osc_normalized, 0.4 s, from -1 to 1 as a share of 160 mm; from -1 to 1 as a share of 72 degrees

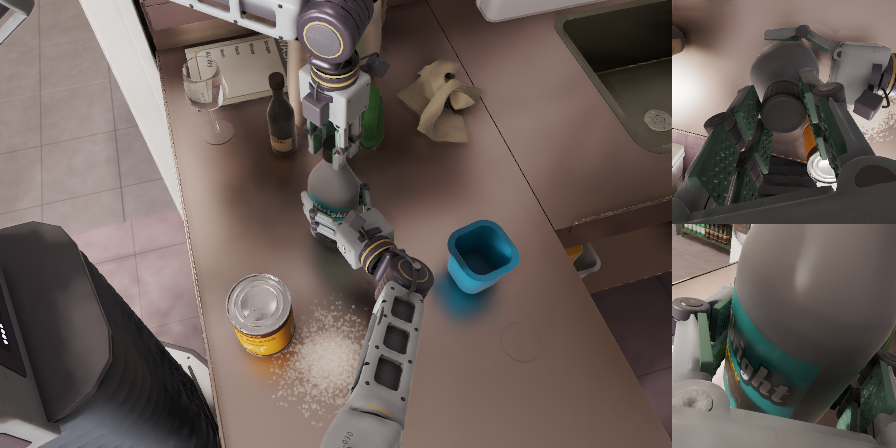R 624 9 115, -1 99 -17, 100 1 -1, 76. L 625 -4 273, -1 1 -100, 34 -94 -1, 34. Camera 364 -458 930, 25 43 -86, 87 -50 0

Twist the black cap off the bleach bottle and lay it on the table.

[0.000, 0.000, 0.000, 0.000, 0.000, 0.000, -0.19, 0.000, 0.004, 0.002, -0.001, -0.002, 0.505, 0.99]
